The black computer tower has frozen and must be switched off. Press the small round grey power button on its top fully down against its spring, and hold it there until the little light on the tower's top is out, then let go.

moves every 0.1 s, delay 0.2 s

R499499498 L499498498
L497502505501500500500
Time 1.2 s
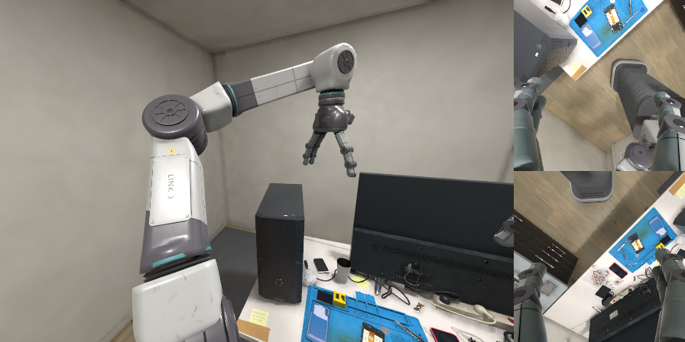C515 R579535278500600500462500592126t500425646i512574647m488574647e569498184 L541528361500600500538500408126t500575645i512426647m488426647e455500337

L493507515502500501500
L489512526504500502500
L486517535505500502500
L484519539505500502500
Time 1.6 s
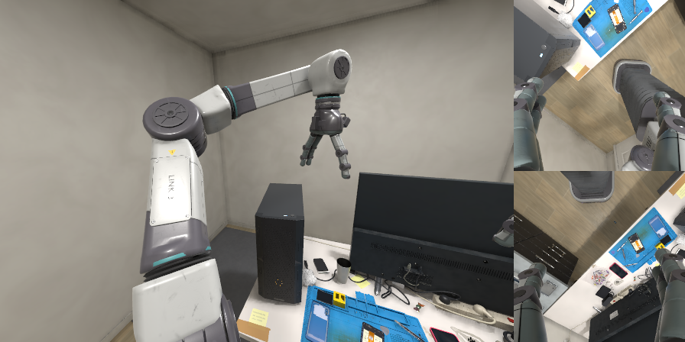C515 R579535278500600500462500592126t500425646i512574647m488574647e569498184 L538532370498600504538504408126t500575645i512426647m488426647e454502339

L484520540506500502500
L485520538506500503500
L485521538506500503500
L485522538506500503500
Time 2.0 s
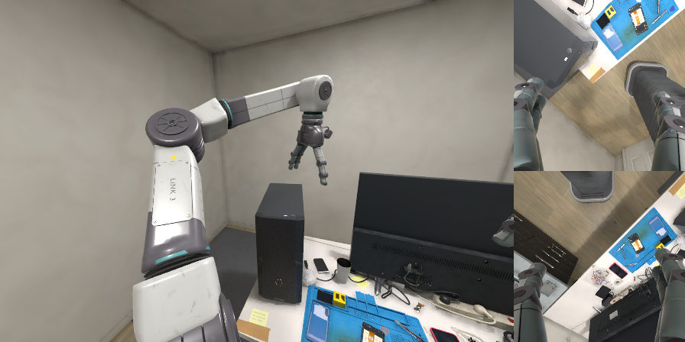C515 R579535278500600500462500592126t500425646i512574647m488574647e569498184 L532542388495599511538513408126t500575645i512426647m488426647e452507343

L485523538506500502500
L485523537506500502500
L485524536506500502500
L485526535506500503500
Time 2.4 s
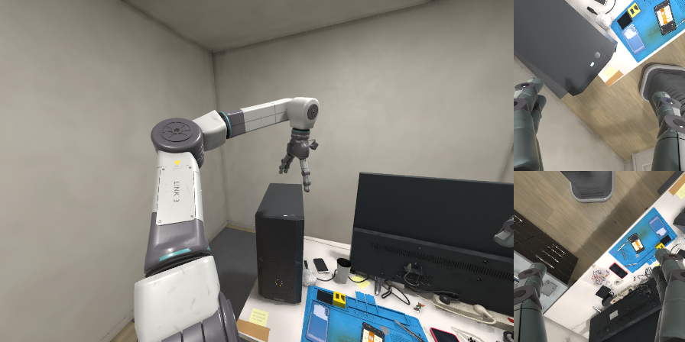C515 R579535278500600500462500592126t500425646i512574647m488574647e569498184 L525552405491598519537521410126t500575645i512426647m488426647e450511347

L486528534506500503500
L488529531506500502500
L489529527506501502500
L491525520505501502500
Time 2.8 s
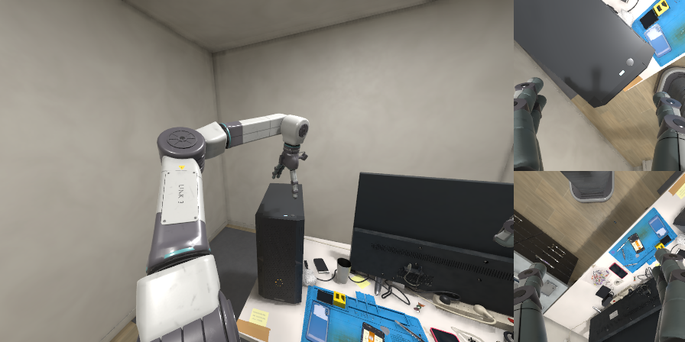C515 R579535278500600500462500592126t500425646i512574647m488574647e569498184 L520565420488596527537529412126t500575645i512426647m488426647e450516351

L494520513504500501500
L497513506
hold
L499499498
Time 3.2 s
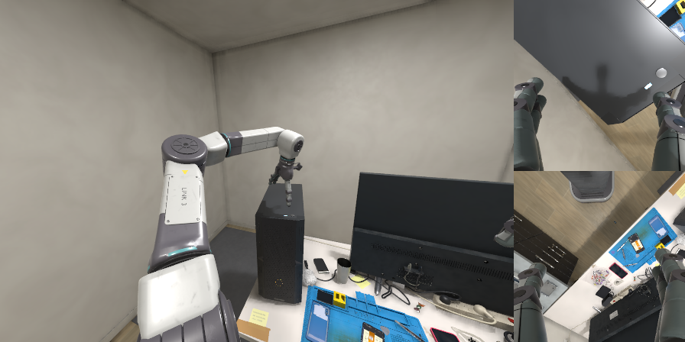C515 R579535277500600500462500592126t500425646i512574647m488574647e569498183 L518573426486594531536534413126t500575645i512426647m488426647e449520353

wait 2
L499498498
hold
L498497497
L498496496
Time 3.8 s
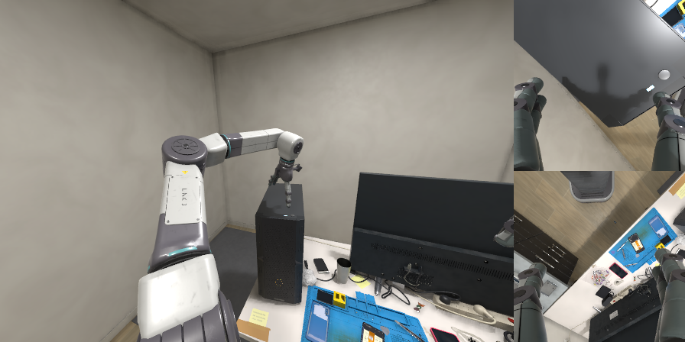C515 R579535277500600500462500592126t500425646i512574647m488574647e569498184 L518573426487594531536534413126t500575645i512426647m488426647e449520353

Le503496498
hold
hold
L507507500
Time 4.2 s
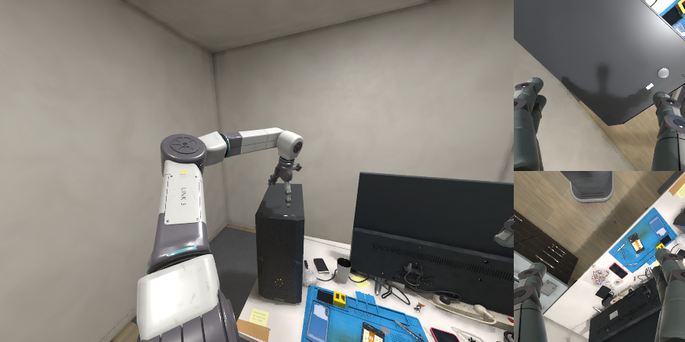C515 R579535277500600500462500592126t500425646i512574647m488574647e569498184 L518573426486594531536534413126t500575645i512426647m488426647e449518352

L513515502
L512517502
L507513501
L503508499501500500500
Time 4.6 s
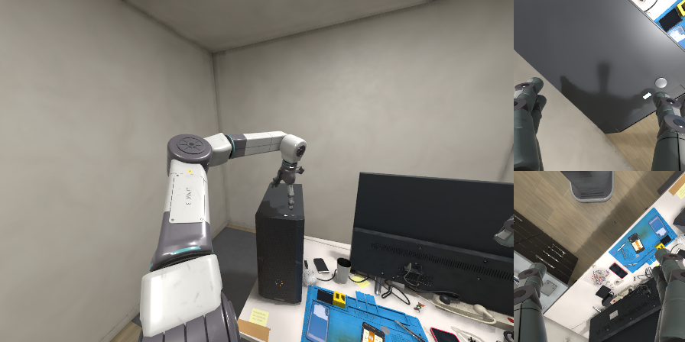C515 R579535278500600500462500592126t500425646i512574647m488574647e569498184 L522578427486594531536534413126t500575645i512426647m488426647e453520354

L500506497
L499506497
L499505498
L499502499
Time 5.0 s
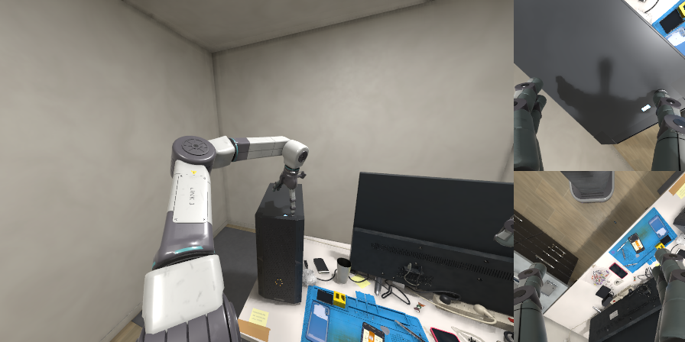C515 R579535277500600500462500592126t500425646i512574647m488574647e569498184 L523582427486594531536534413126t500575645i512426647m488426647e453521355

hold
hold
hold
hold
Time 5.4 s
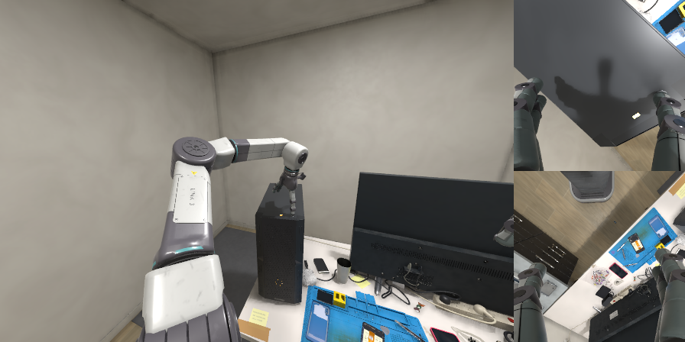C515 R579535278500600500462500592126t500425646i512574647m488574647e569498184 L523583427486594531536534413126t500575645i512426647m488426647e453521355

hold
hold
hold
hold
hold
hold
hold
hold
hold
hold
hold
hold
hold
hold
hold
hold
Lt500499500
hold
hold
hold
Lt500499501
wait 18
Lt500500499
hold
hold
hold
Lt500499501
hold
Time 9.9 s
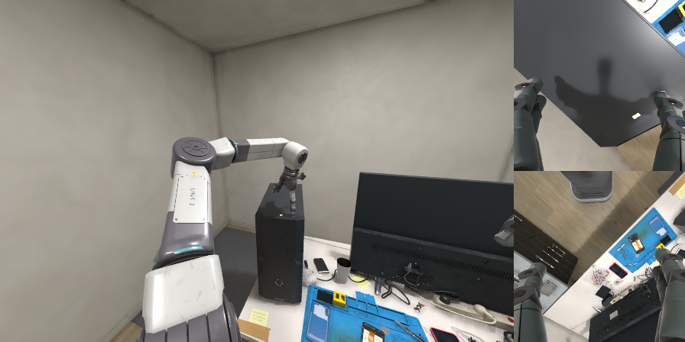C515 R579535278500600500462500592126t500425646i512574647m488574647e569498184 L523583427486594531536534413126t500575645i512426647m488426647e453521355

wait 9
Lt500499501
hold
hold
hold
hold
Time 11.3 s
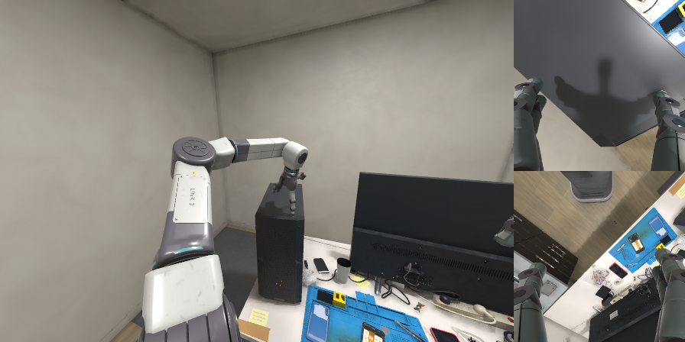C515 R579535278500600500462500592126t500425646i512574647m488574647e569498184 L523583427486594531536534413126t500575646i512426647m488426647e453521355

L499491499
L499481497
L501468491
L503459483t500501499
L507459472
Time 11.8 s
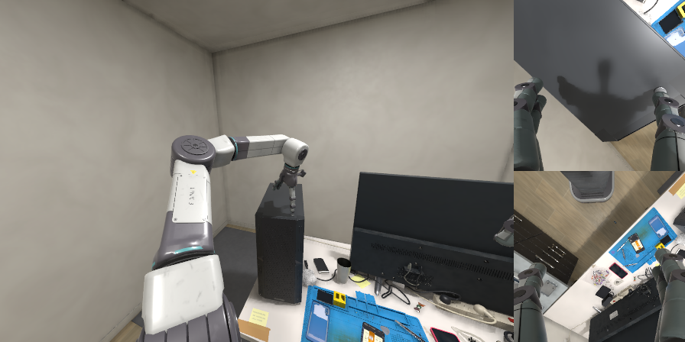C515 R579535277500600500462500592126t500425646i512574647m488574647e569498183 L523574425486594531536534413126t500574646i512426647m488426647e453519353

L509462463
L509471464
L507479471
L504488483
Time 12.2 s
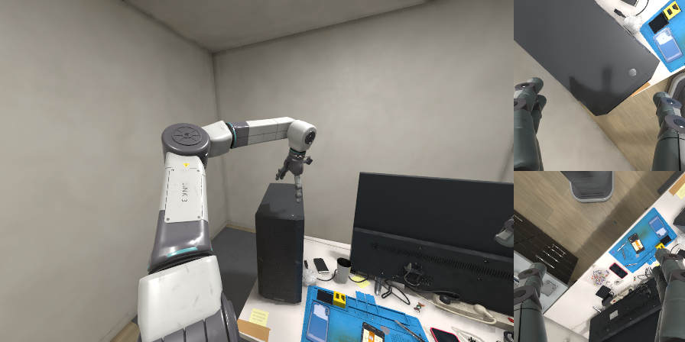C515 R579535277500600500462500592126t500425646i512574647m488574647e569498184 L527560412486594532536535413126t500575645i512426647m488426647e452512348

hold
hold
hold
hold
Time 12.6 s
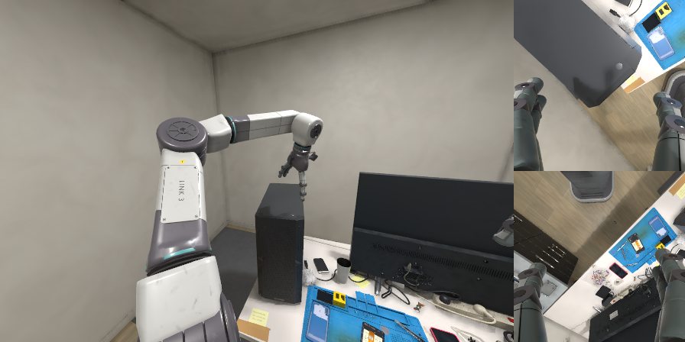C515 R579535278500600500462500592126t500425646i512574647m488574647e569498184 L528558409486594532536534413126t500575645i512426647m488426647e452510347

L499498497
hold
hold
hold
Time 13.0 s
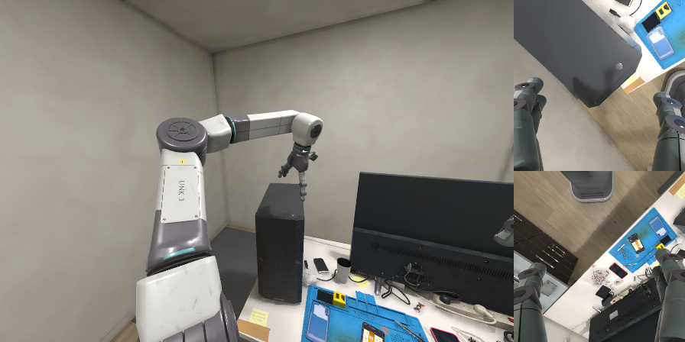C515 R579535278500600500462500592126t500425646i512574647m488574647e569498184 L528558409486594532536534413126t500575645i512426647m488426647e452510347

hold
hold
hold
hold
hold
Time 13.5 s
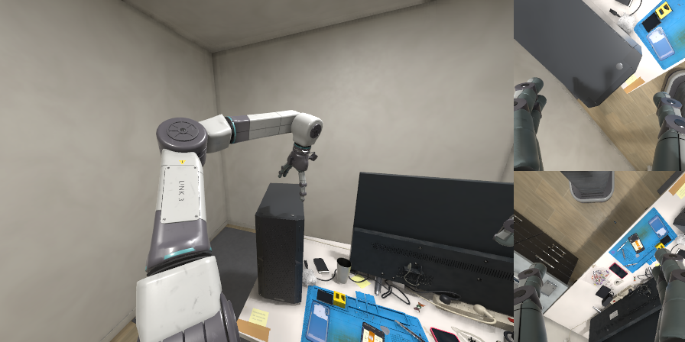C515 R579535278500600500462500592126t500425646i512574647m488574647e569498184 L528559409486594531536534413126t500575645i512426647m488426647e452510347

hold
hold
hold
hold
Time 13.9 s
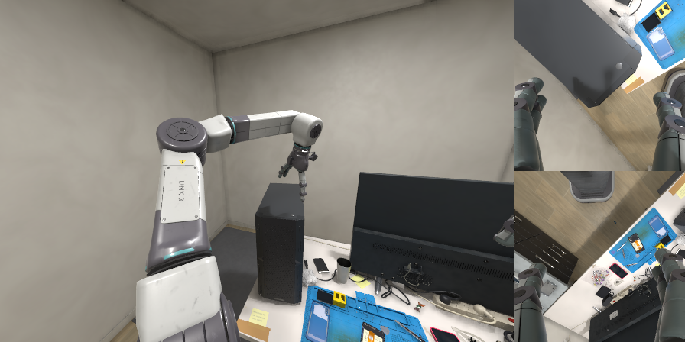C515 R579535278500600500462500592126t500425646i512574647m488574647e569498184 L528559409486594532536534413126t500575645i512426647m488426647e452510347

done
